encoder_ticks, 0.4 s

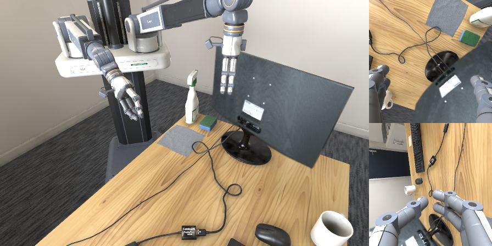R joints -23 86 23 12 -33 160, 626 103 268, 69 41 -60, -46 -39 -80, 6, tips 0 -12 145, 12 11 147, -12 11 147. L joints 23 105 243 0 -105 -47, 640 420 372, -1 0 -100, -92 40 1, 126, tips 0 75 145, 12 -73 147, -12 -74 147. Torso joints 689. Camera 1268 141 680, -79 16 -59, 20 98 -1
1788,3022,23,2183,1673,3864,6,0,-12,145,12,11,147,-12,11,147,2308,3239,243,2045,852,1518,126,0,75,145,12,-73,147,-12,-74,147,689

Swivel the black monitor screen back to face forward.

1787,3011,24,2186,1685,3861,6,0,-12,146,12,12,147,-12,11,147,2307,3231,241,2044,860,1518,126,0,75,145,12,-74,146,-12,-74,147,716
